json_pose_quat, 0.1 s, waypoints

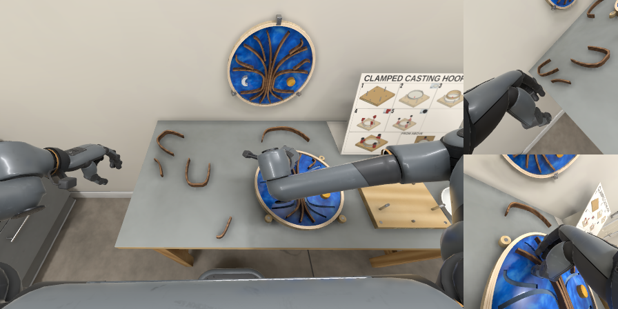R 487 -187 37, 7 -11 -99, 76 -64 13, 24, tips 16 23 124, 25 63 125, 6 63 124, -13 40 67. L 413 357 135, 0 0 -100, -97 26 0, 38, tips 17 -20 124, 26 -74 125, 6 -74 125, -13 -40 67. Base. Camera 124 -1 610, 59 -1 -81, -2 -100 0
{"right": {"position": [0.487, -0.187, 0.037], "rotation": [0.066, 0.905, 0.420, 0.008], "gripper": 0.024, "thumb": [0.016, 0.023, 0.124], "index": [0.025, 0.063, 0.125], "middle": [0.006, 0.063, 0.124], "ring": [-0.013, 0.040, 0.067]}, "left": {"position": [0.413, 0.357, 0.135], "rotation": [0.002, -0.609, 0.793, 0.001], "gripper": 0.038, "thumb": [0.017, -0.020, 0.124], "index": [0.026, -0.074, 0.125], "middle": [0.006, -0.074, 0.125], "ring": [-0.013, -0.040, 0.067]}, "base": [0.000, 0.000, 0.000]}

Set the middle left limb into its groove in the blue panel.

{"right": {"position": [0.487, -0.187, 0.044], "rotation": [0.066, 0.907, 0.416, 0.008], "gripper": 0.023, "thumb": [0.016, 0.026, 0.124], "index": [0.025, 0.063, 0.124]}, "left": {"ring": [-0.013, -0.040, 0.066]}}
